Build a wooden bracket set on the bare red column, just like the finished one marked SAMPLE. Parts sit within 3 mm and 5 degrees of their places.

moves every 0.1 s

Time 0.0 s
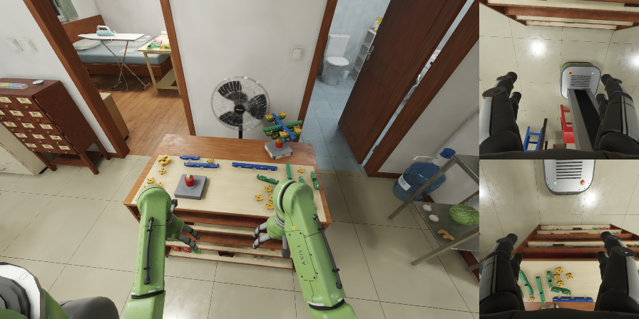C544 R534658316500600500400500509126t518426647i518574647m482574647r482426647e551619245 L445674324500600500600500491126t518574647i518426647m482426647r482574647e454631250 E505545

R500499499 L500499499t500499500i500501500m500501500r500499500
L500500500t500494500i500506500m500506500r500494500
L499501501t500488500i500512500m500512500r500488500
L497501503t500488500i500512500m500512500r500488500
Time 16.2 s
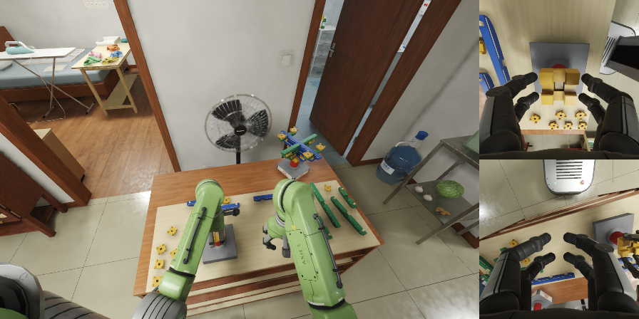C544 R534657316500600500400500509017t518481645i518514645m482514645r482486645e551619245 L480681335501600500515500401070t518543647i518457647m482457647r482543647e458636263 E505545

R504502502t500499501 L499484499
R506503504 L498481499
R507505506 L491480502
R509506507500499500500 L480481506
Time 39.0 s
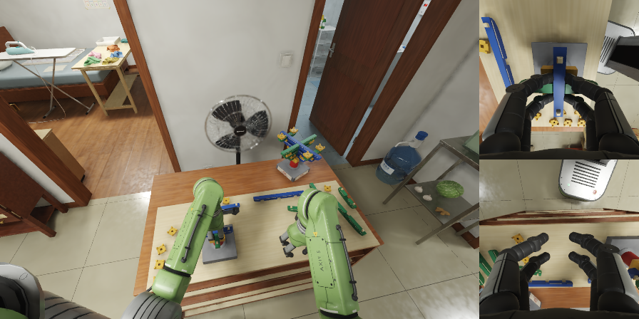C544 R550666315500600499401500483031t518477646i518524647m482524647r482476647e552622240 L480679335501600500515500401012t518514646i518485646m482486646r482514646e458626262 E505545

Lt500501500i500499500m500499500r500501500
Lt500501500i500499500m500499500
Lt500502500i500498500m500498500r500502500
Lt500502500i500498500m500498500r500502500
Lt500504500i500496500m500496500r500504500
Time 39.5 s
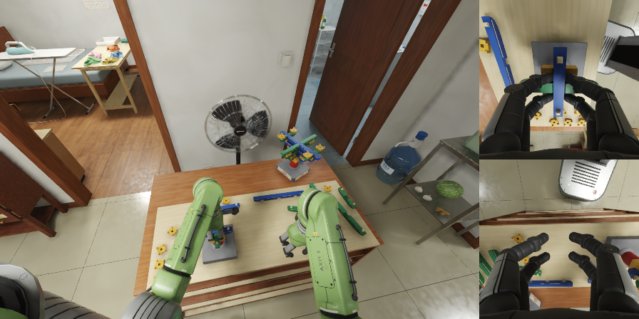C544 R550666315500600499401500483031t518477646i518524647m482524647r482476647e552622240 L480679335501600500515500401017t518517646i518483646m482483646r482516646e458626262 E505545

Lt500504500i500496500m500496500r500505500
Lt500504500i500496500m500496500r500505500
Li500497500m500497500
L500499499t500504500i500495500m500495500r500505500
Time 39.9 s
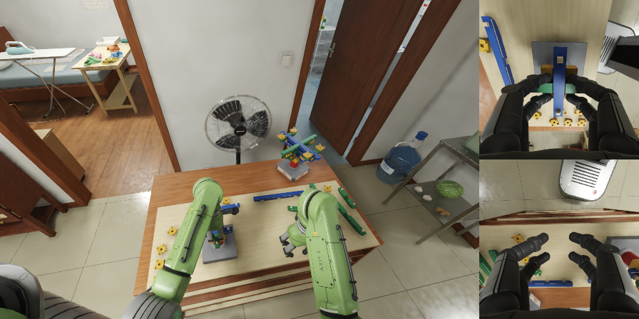C544 R550666315500600499401500483031t518477646i518524647m482524647r482476647e552622240 L480679335501600500515500401024t518520646i518480646m482480646r482520646e458626262 E505545

L500493499t500506500i500494500m500493501r500506501
L499486500t500504500i500496500m500496501r500504501
L498481500t500501500i500499500m500499500r500501500e501495504
L495481501m500501500r500499500
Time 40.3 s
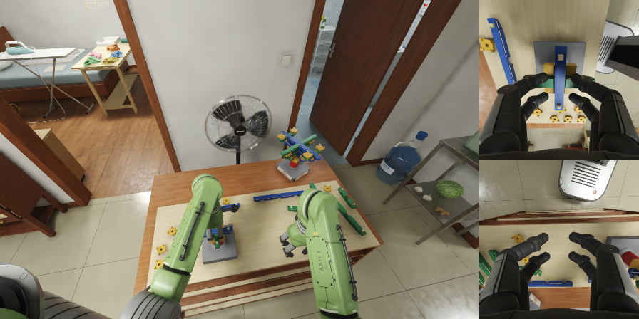C544 R550666314500600499401500483031t518477646i518524647m482524647r482476647e552622240 L479674335501600501515500401034t518525646i518475646m482475647r482525647e458624262 E505545

L484485507500498501500
L471491513t500498500i500502500m500502500r500498500
L461499517499497500500t500499500m500502500
L455506519500496500500t500494499i500508498m500509498r500491498
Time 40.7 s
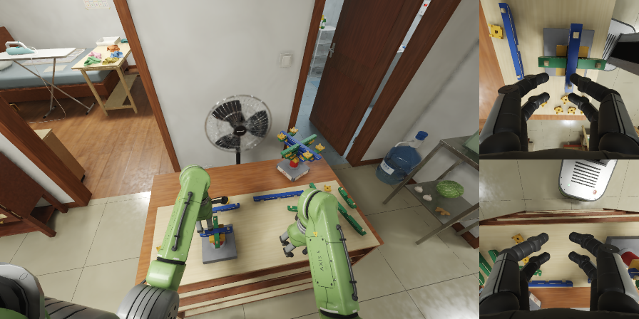C544 R550666315500600500401500483031t518477646i518524647m482524647r482476647e552622240 L471670340500600500517500401031t518524646i518476646m482476646r482523646e456622266 E505545

L453515518500496500500t500497500i500503500m500503500r500498500
L455523515500496501500t500496499i500506498m500506498r500494498
L457530510501496501500t500501501i500499501m500498501r500502501
L459533506501496501500t500501501
